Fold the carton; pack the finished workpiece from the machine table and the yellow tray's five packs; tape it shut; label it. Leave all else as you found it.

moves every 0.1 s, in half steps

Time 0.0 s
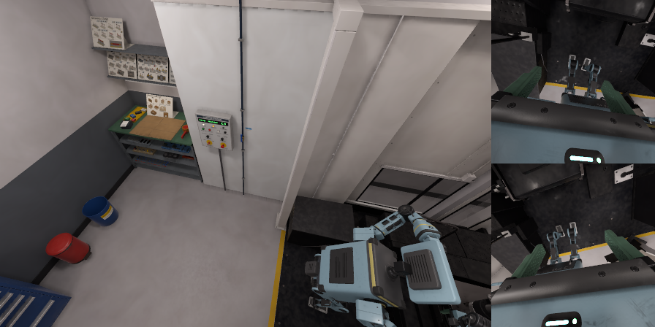C548 R782851269500600500471500404110e739832216 L793862359499600500470500405110e804834431

hold
R500496500 L500496500
R498486499e502490501 L500486500e511502493
R497472501e499476502 L498474499e516496488
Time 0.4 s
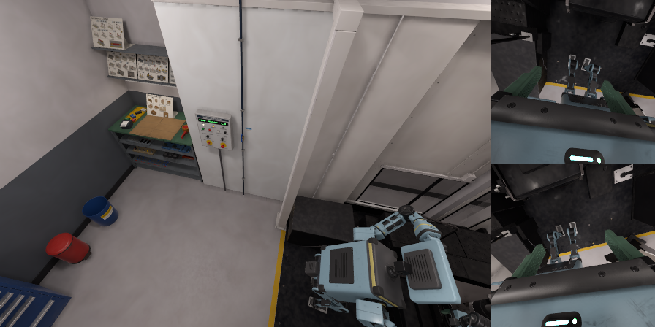C548 R782850269500600500471500404110e739832216 L792861359500600500470500405110e805834430

R499462502e495462503 L498462499e512484489
R499452502499500497500e494456506 L497452501501500498500e508474488
R497448501e494454506 L499448502e506470489
R498450499e494454506 L500452500e502468492
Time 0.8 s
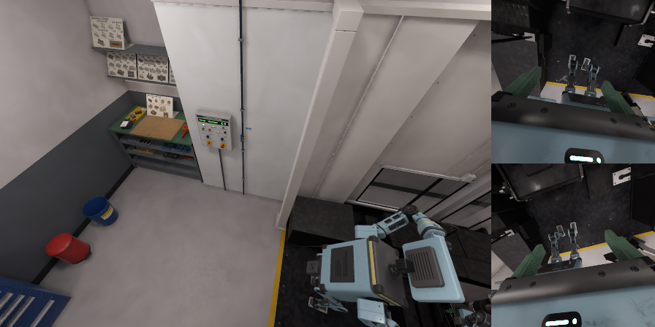C548 R781838269501600500471500404110e738822218 L792849359501600500470500405110e807829428

R500456500e492456504 L500456500e499466496
R500456500e492456504 L498458499e497464497
R498456499e492456504 L497458501e496464499
R498456499e492456504 L497456501498500499500e496462501
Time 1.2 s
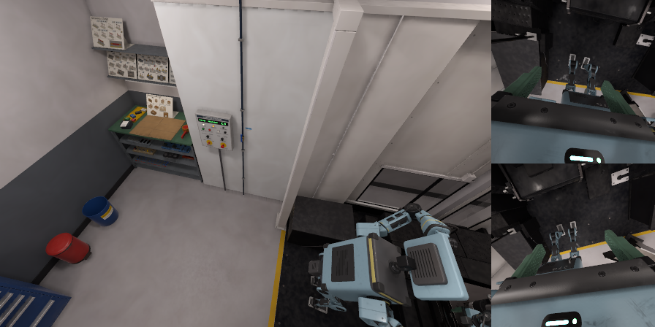C548 R781828269501600500471500404110e736812219 L792840359501600500470500405110e807821427

R497456501e492458504 L500456500e493460502
R497454501501500498500e492454506 L500454500501500498500e492458499
R500456500e492458506 L500458500e490460499
R500462500e492460506 L498462499e489464501
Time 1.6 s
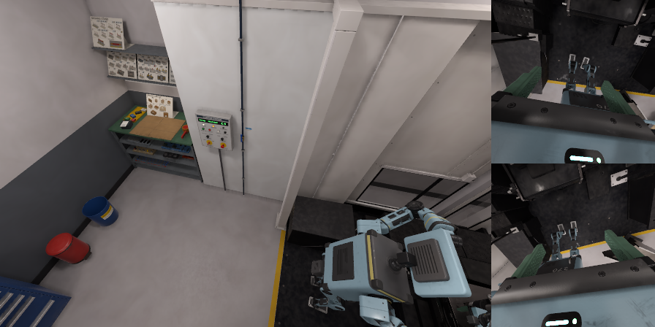C548 R781819269502600500471501404110e734803220 L792830359501600500470501405110e805812427

R500462500e491460508 L499462502e489466503
R500460500e491458510 L499460502e487466502
R502466501e490462511 L502466501e483468501
R504474499499500502500e486464512 L503474497499500502500e482472505
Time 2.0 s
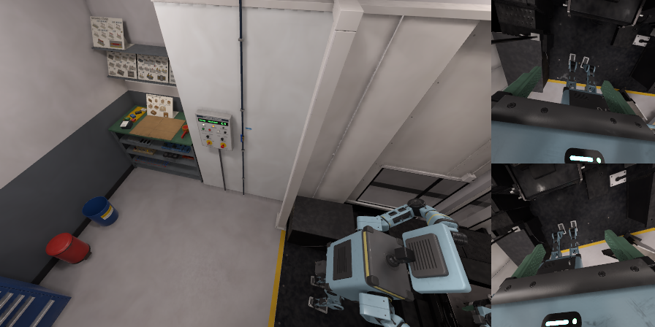C548 R781810269502600500471500404110e732794222 L792822359502600500470500405110e802804427

R507490498e491478510 L505488497e487486500
R508504496501500503500 L507502498501500503500
R508508496501500503500
R503500499 L503500499
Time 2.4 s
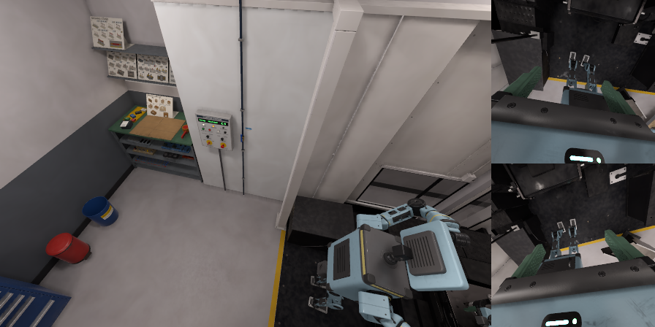C548 R782812269499600500471500404110e732792223 L793823359499600501470500405110e801804427

hold
L496496501500500500500
L497496501
B496500501
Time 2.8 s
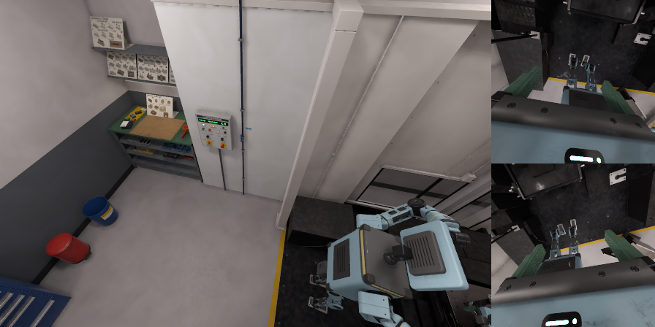C548 R782811269500600500471500404110e731792223 L792822359499600501470500405110e801803427

B490501503
B483501505
B477502506
B470502508
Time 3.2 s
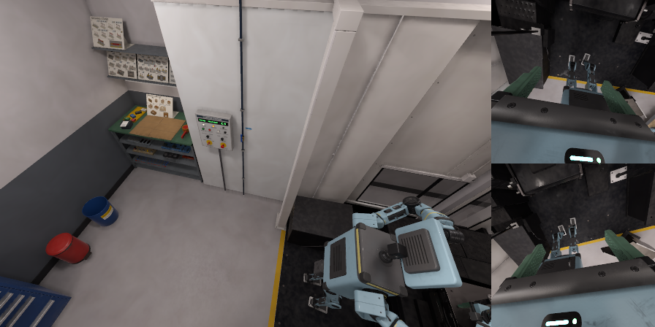C548 R777811272500600500472500404110e727792226 L787822362499600501471500404110e793803430

B463503510
B457503512
B452503513
B447503515
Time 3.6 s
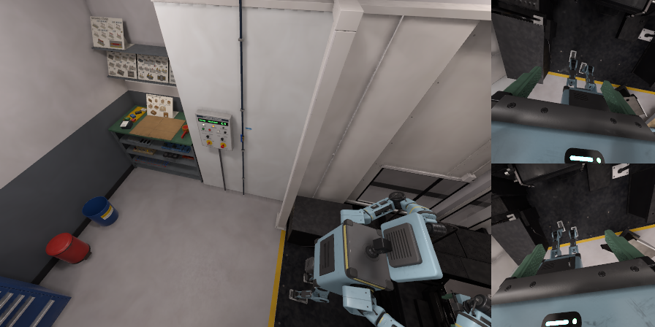C548 R760811283500600500476500403110e714792233 L766822373499600501475500403110e774803440

B442504516
B439504517
B435504518
B432504519
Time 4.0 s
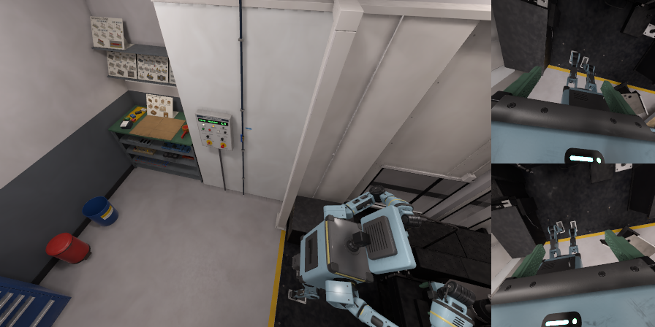C548 R738811295500600500481500402110e695792243 L739822386499600501480500402110e743803453

B430505519
B429505520
B428504520
B428504520
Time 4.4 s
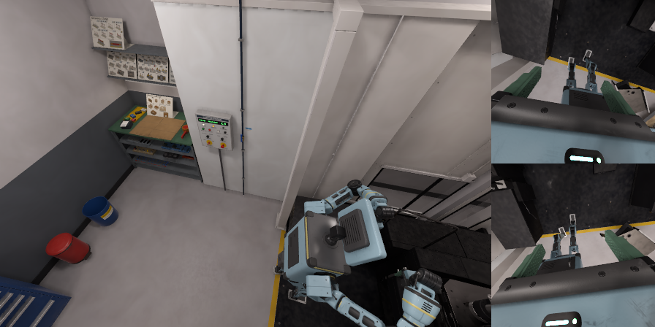C548 R711811308500600500487500401110e672792254 L707822399499600500486500401110e708803466

B428504520
B429505520
L500500500 B431505519
B434504518
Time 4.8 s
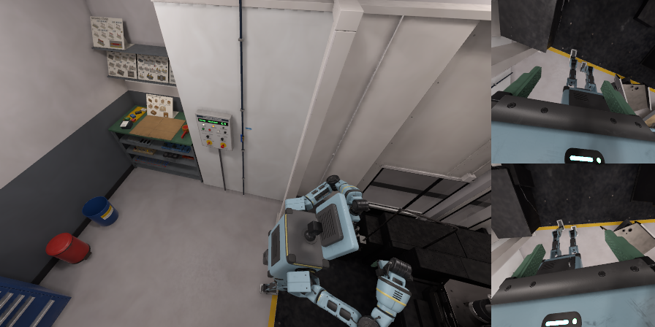C548 R687810318500600500492500400110e648792263 L678821409499600500491500400110e671803476

B437504517
B440504517
B445503515
B450503514
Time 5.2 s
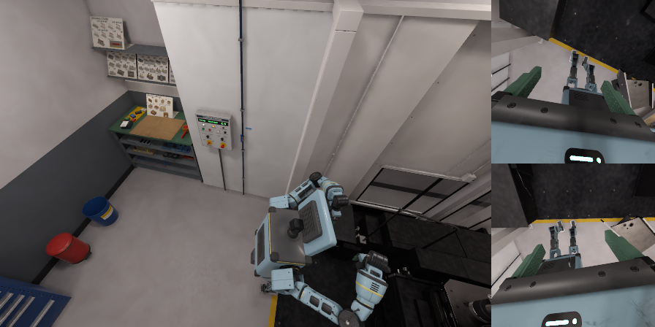C548 R664811327500600500497500400110e628792269 L650822416499600500496500400110e640803484

B455503513
B460503511
B467503509
B473502507
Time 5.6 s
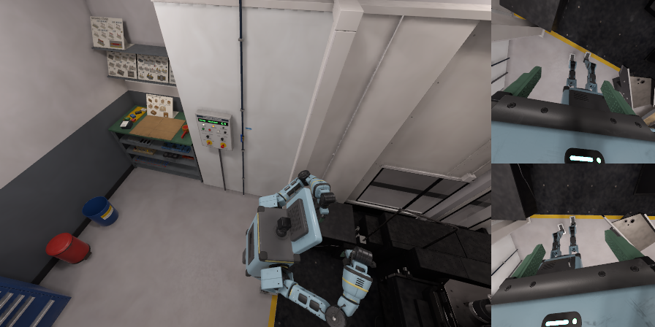C548 R646810332500600500501500400110e614792273 L629822421499600500500500400110e619803488

B480501506
B487501504
B494501502
B497501501
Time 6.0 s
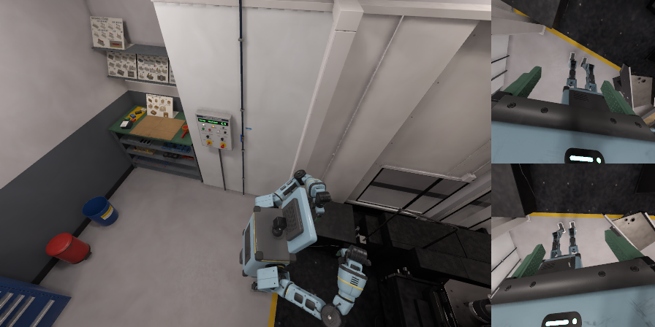C548 R642810333500600500502500400110e609792274 L624822422499600500501500400110e611803489

B494504502
B487508504
B481511506
B475515508
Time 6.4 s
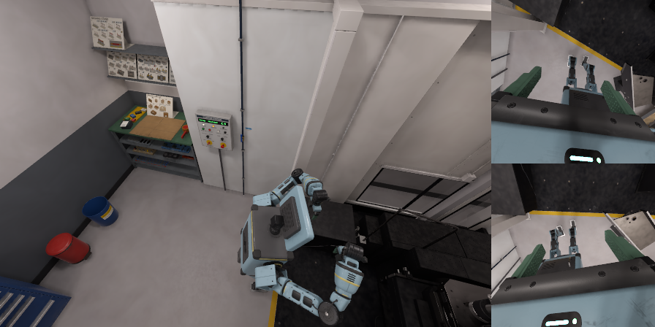C548 R637811338500600500503500400110e605792278 L618822427499600500502500400110e605803493

B469518510
B464521512
B460524513
B455527514
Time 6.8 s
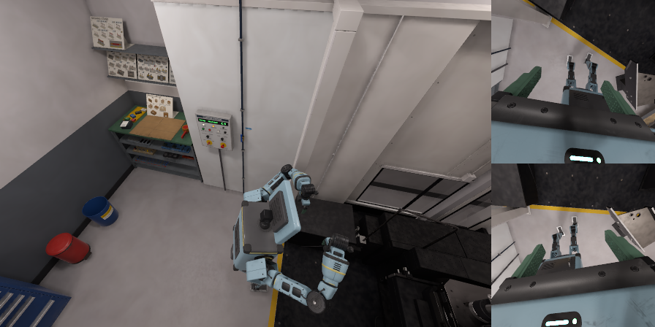C548 R622811351500600500507500400110e593792288 L600822439499600500506500400110e586803503

B451528516
B447530517
B444533518
B442534519
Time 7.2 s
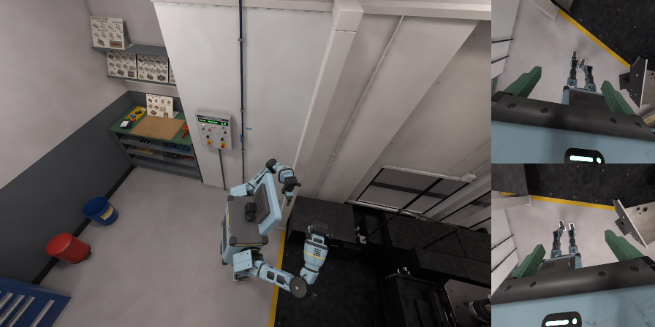C548 R600811368500600500512500401110e575792304 L573822454499600500511500401110e557803518

B439535520
B439535520
B438536520
B437537520
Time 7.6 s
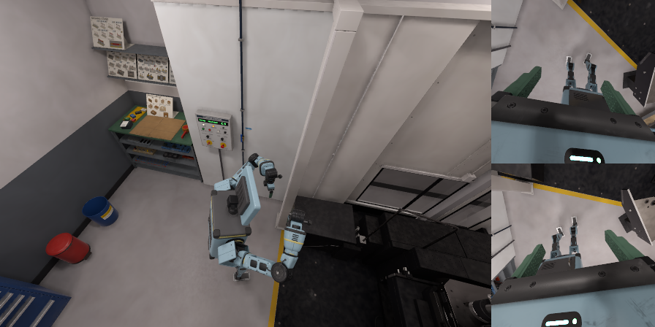C548 R573811386500600500518500402110e552792320 L541822471499600500517500401110e521803533

B437537520
B439535520
B441534520
B442534519
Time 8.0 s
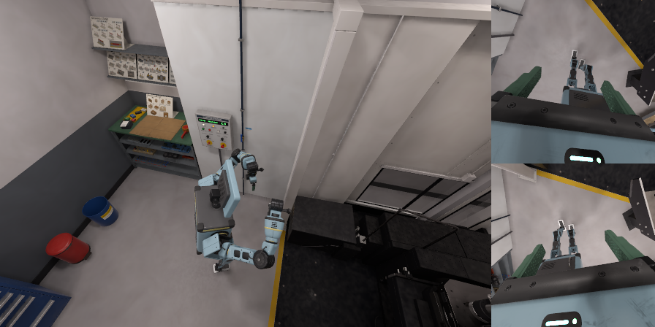C548 R545811403500600500524500403110e529792336 L508822486499600500523500403110e485803546

B445532518
B449530516
B452528515
B456526514
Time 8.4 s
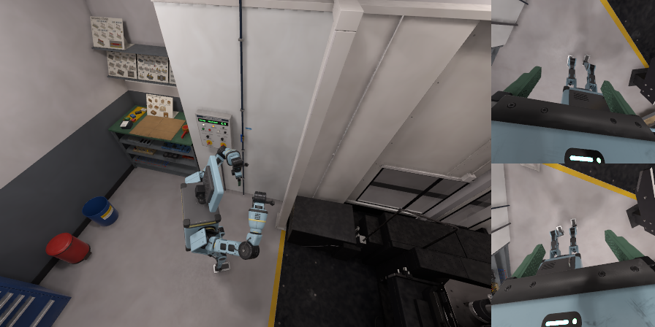C548 R522810415500600500529500404110e508792348 L481822496499600500528500404110e453803556

B461523513
B467520511
B472517509
B477513508
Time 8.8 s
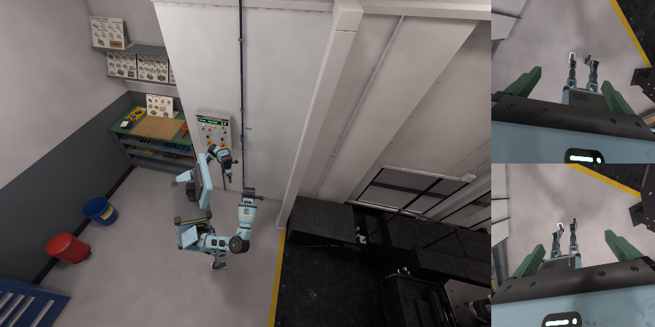C548 R506810423500600500532500405110e494792355 L463822502499600500531500405110e432803561

B483510506
B489506504
hold
B499501500
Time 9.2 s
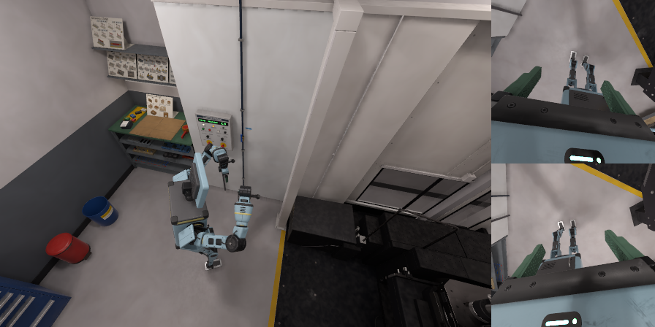C548 R502810424500600500533500406110e489792358 L458822503499600500532500405110e424803563

B500502500
B499504501
B498505502
B497506503
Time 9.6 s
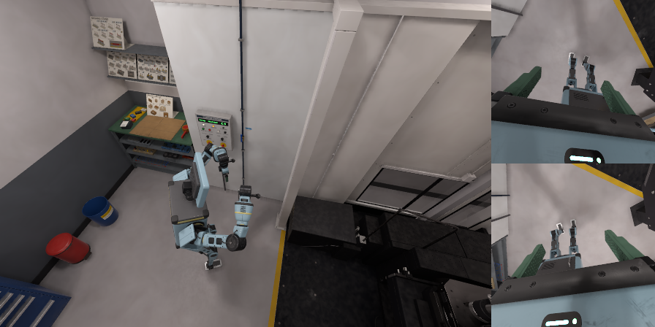C548 R502811426500600500533500406110e488792359 L457822505499600500532500405110e423803564

B497508503
B496509504
B496510504
B496512505
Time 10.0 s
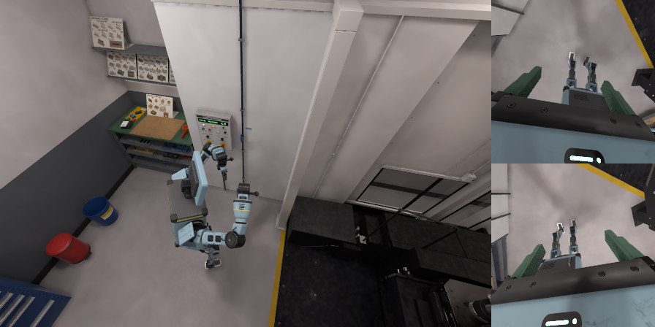C548 R500811430500600500534500406110e487792363 L454822508499600500533500406110e419803567

B495514506
B494515506
B494516506
B494517507
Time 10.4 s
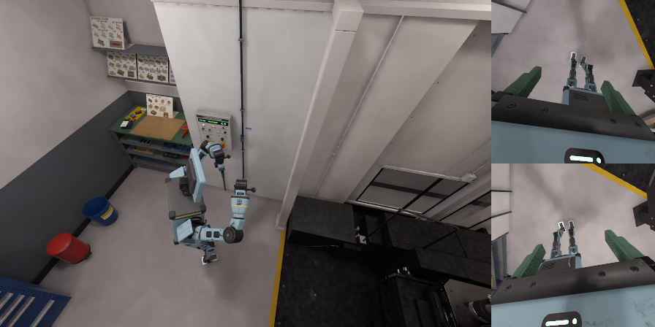C548 R494811438500600500536500407110e484792370 L447822516499600500535500406110e413803573

B493518508
B492519508
B492521509
B491523509
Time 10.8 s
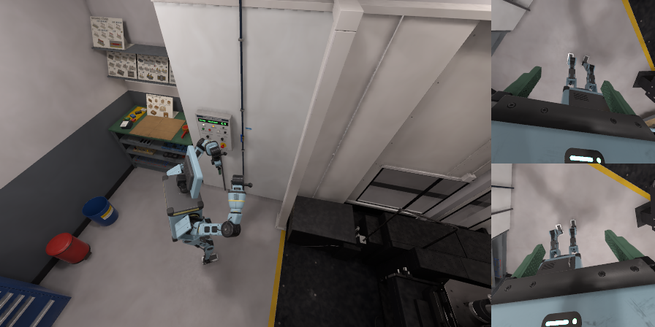C548 R489811446500600500538500408110e479792379 L441822523499600500537500407110e404803580

B491524510
B491525510
B490526511
B490526511
